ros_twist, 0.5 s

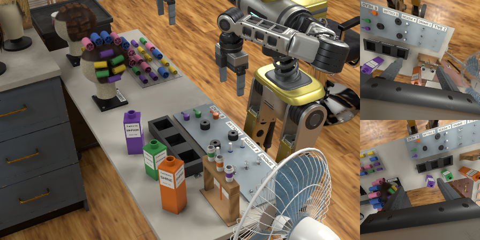R 388 -130 1245, 2 0 -100, 2 100 0, 85. L 344 226 1143, 0 0 -100, -2 100 0, 87. Base. Camera 1038 1428 1979, -32 -76 -57, -90 44 -7

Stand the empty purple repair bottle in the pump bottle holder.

right_twist: {linear: {x: 0.155, y: 0.067, z: -0.231}, angular: {x: -0.05, y: -0.35, z: -0.44}}
right_gripper: {position: 0.084}
left_twist: {linear: {x: 0.222, y: 0.031, z: -0.114}, angular: {x: 0.00, y: 0.01, z: 0.52}}
left_gripper: {position: 0.084}
cmd_vel: {linear: {x: 0.000, y: 0.000}, angular: {z: 0.000}}
